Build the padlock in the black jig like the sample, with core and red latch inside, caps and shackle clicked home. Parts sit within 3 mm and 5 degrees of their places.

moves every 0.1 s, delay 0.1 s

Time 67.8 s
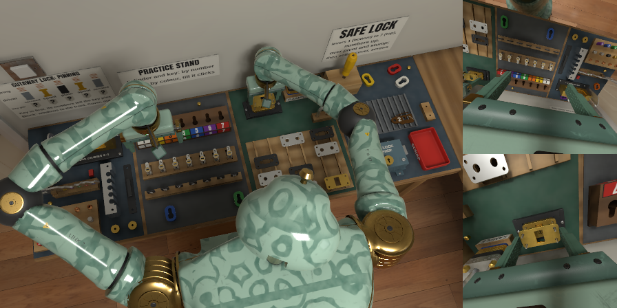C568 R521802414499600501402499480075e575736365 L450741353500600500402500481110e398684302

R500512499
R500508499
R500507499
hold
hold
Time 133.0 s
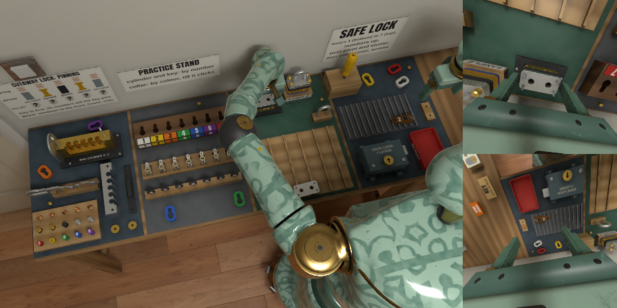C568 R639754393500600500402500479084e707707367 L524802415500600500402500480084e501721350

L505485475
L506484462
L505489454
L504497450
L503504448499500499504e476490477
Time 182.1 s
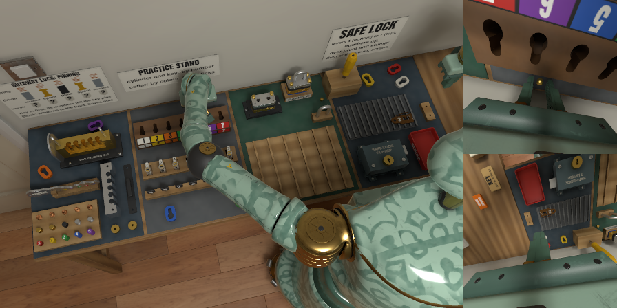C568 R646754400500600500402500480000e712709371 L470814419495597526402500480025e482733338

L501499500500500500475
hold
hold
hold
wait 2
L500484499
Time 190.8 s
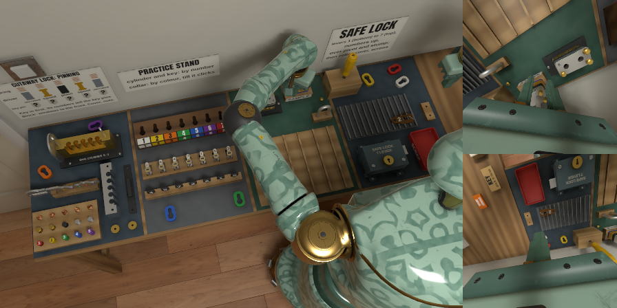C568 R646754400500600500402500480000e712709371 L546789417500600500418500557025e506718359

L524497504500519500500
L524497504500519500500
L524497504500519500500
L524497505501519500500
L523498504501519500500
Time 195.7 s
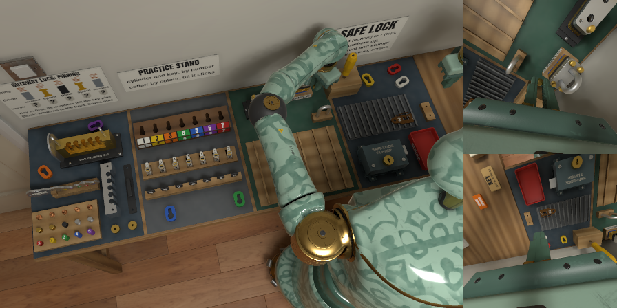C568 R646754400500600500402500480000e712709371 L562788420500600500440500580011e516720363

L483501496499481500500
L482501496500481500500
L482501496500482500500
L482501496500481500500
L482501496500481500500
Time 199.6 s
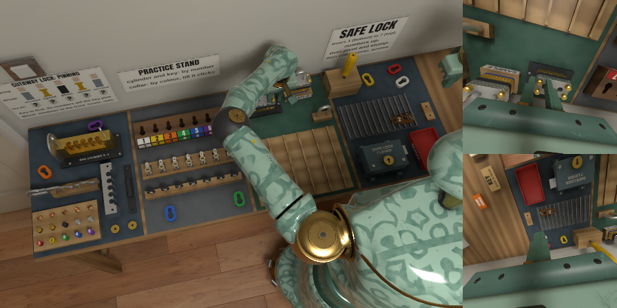C568 R646754400500600500402500480000e712709371 L532797414500600500402500480020e497718354

L500492499
hold
hold
L500499500500500500480
hold
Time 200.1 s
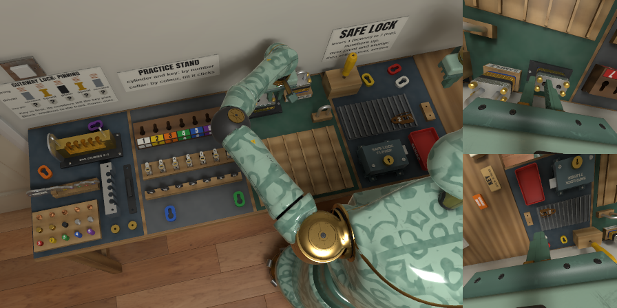C568 R646754400500600500402500480000e712709371 L532794413500600500402500480020e497717353

hold
hold
L500501499
L500503499
L500505500
L500504500
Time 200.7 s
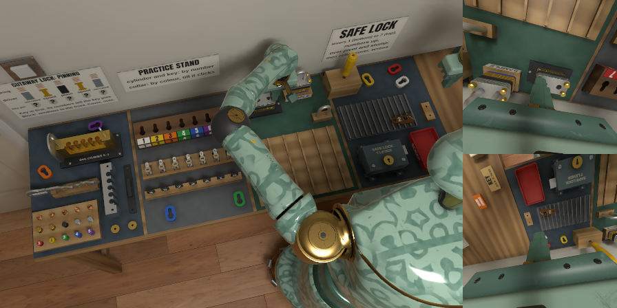C568 R646754400500600500402500480000e712709371 L532795413500600500402500480000e497717354

hold
hold
L500503499
L500506499
L500509499
L500511499
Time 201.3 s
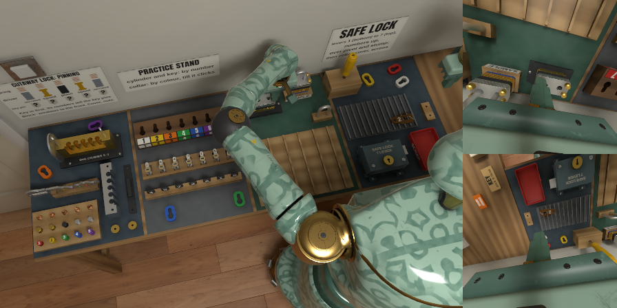C568 R646754400500600500402500480000e712709371 L532796414500600501402500480000e497718354

L500514499
L500516500
hold
hold
L500516499
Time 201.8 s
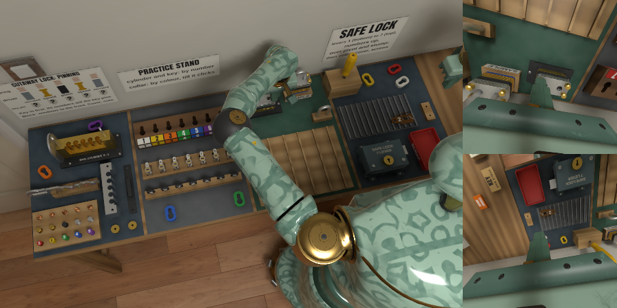C568 R646754400500600501402500480000e712709371 L532796414500600501402500480000e497718354

hold
L500514499
L500506499
L502495499
L509483498e502486501
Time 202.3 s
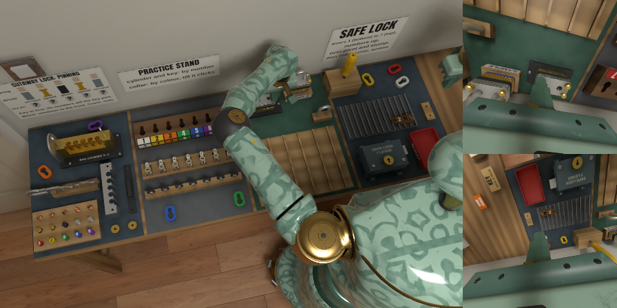C568 R646754401500600500402500480000e712709371 L532796414500600500402500480000e497718354

L520473495500501500540
L534479492500501500540
L545490490500500500540
L550498489499500500529
L551498489
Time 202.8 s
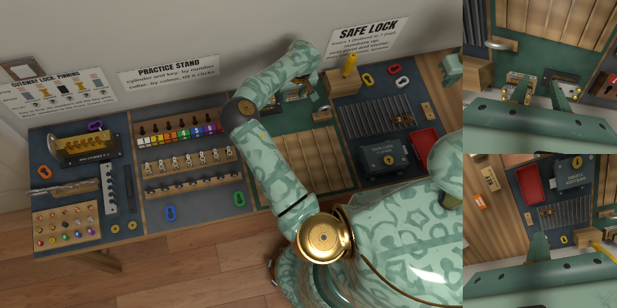C568 R646754400500600500402500480000e712709371 L550788410499600500402499481062e504711358

L551498489
L547499490
L536505492
L523510495
L511508497
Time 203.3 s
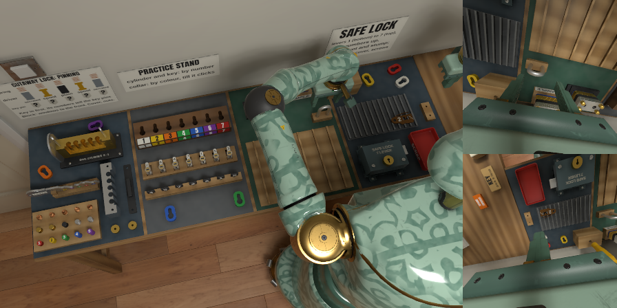C568 R646754400500600500402500480000e712709371 L572790405499600500402499481062e517711363

hold
hold
hold
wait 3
L500508500
L500516501
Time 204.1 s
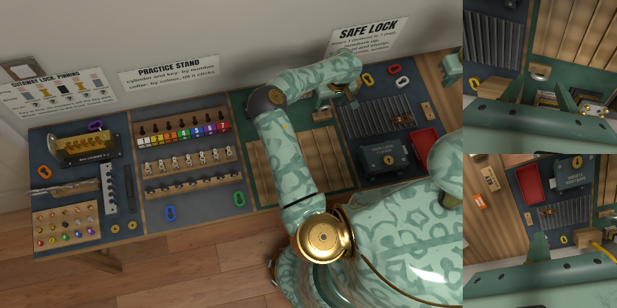C568 R646754400500600500402500480000e712709371 L572791405500600500402500481062e518712364

L500520501
L500519500
L500518499
L500516499
L499510500
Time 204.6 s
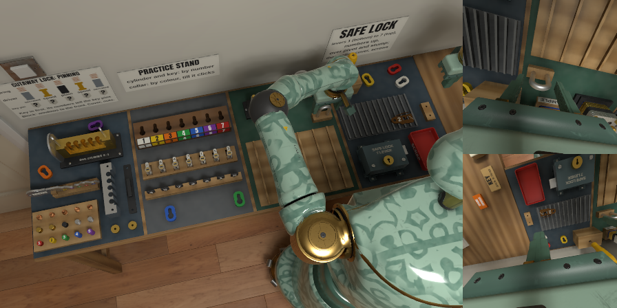C568 R646754400500600500402500480000e712709371 L573802405500600500402500481062e519719364

L500503500
hold
L500500499501499499469
hold
L499500499500500500500
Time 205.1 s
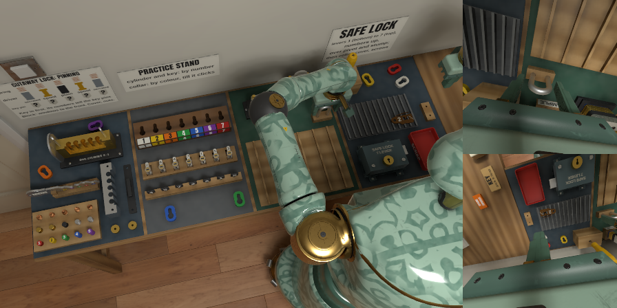C568 R646754400500600500402500480000e712709371 L572803405501600500402501480044e518719364

L500499499
hold
hold
L500491500
L500482500
L500477500
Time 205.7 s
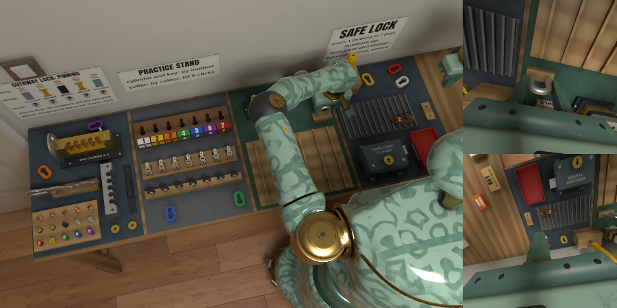C568 R646754400500600500402500480000e712709371 L572800405500600500402500480044e518717364

L498477499e499483499
L488476502
L475477504
L463481506
L456485508
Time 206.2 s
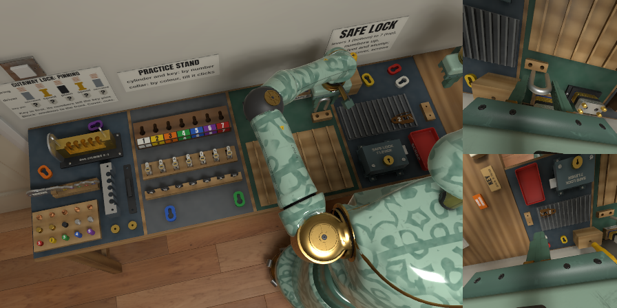C568 R646754400500600500402500480000e712709371 L565788407500600500402500480044e511709361

L453487509
L452487510
L452487509
L452487509
L453489509
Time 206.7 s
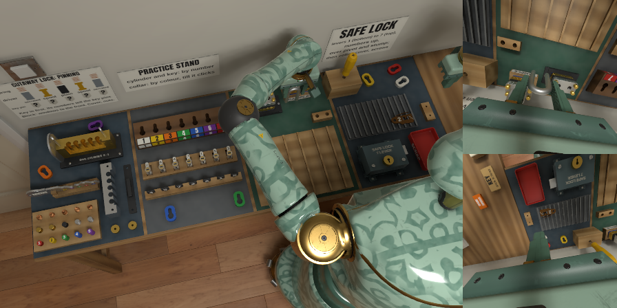C568 R646754400500600500402500480000e712709371 L540782412500600500402500480044e498708353

L457494508
L469505505
L484514502
L495511501
L499504500
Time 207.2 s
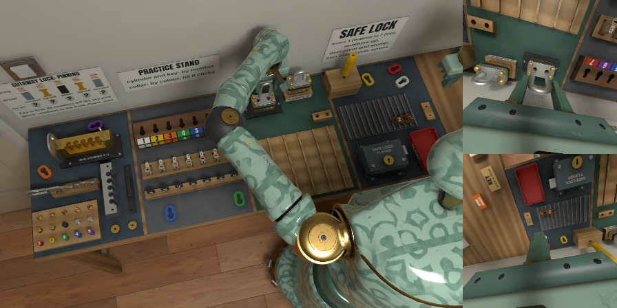C568 R646754400500600500402500480000e712709371 L524783415500600500402500480044e493712351

hold
hold
hold
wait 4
L500504500501500500500
L500509500
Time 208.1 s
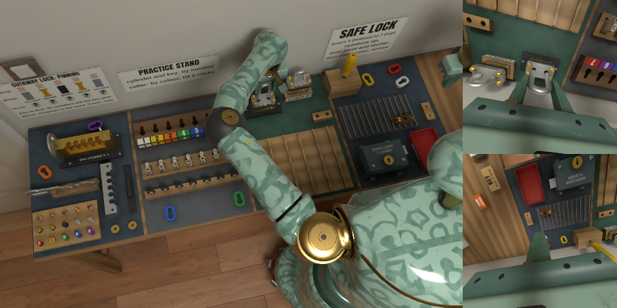C568 R646754400500600500402500480000e712709371 L524784415500600500402500480044e493712351

L500510499501500499500
L500507499
hold
hold
hold
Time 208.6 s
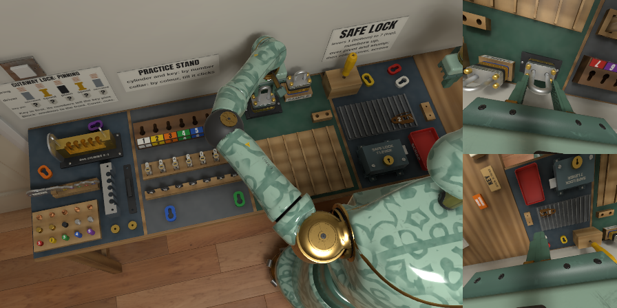C568 R646754400500600500402500480000e712709371 L523788415501600501402501480044e493714350

L500505500
L500510500
L500512499
L500510499
L500507499
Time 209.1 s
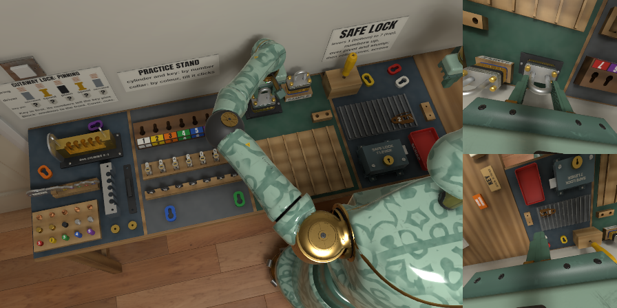C568 R646754400500600500402500480000e712709371 L523792415501600501402501480044e493717351

L500504500
L500502500
hold
hold
hold
